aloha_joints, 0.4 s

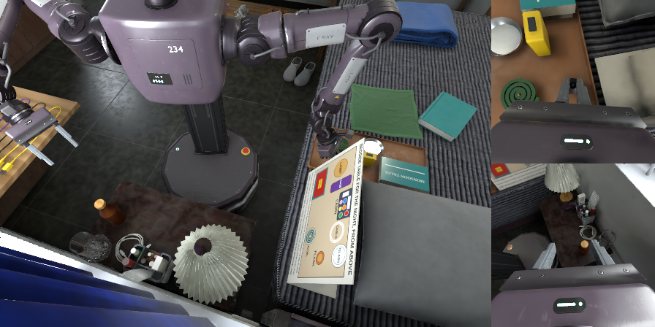R joints 72 131 -80 138 -42 35 -124, 307 -324 355, 40 58 -71, 82 -57 0, 70. L joints 0 105 -92 117 25 -41 -42, 150 569 94, 29 50 -82, 87 -50 0, 12. Torso joints 508. Base. Camera 696 237 973, -51 -3 -86, -4 100 -1
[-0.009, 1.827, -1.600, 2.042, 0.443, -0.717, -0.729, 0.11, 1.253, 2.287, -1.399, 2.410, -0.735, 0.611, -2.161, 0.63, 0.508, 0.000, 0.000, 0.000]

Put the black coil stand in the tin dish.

[-0.011, 1.954, -1.595, 2.140, 0.430, -0.690, -0.713, 0.06, 1.253, 2.287, -1.399, 2.410, -0.736, 0.611, -2.161, 0.63, 0.508, 0.000, 0.000, 0.000]
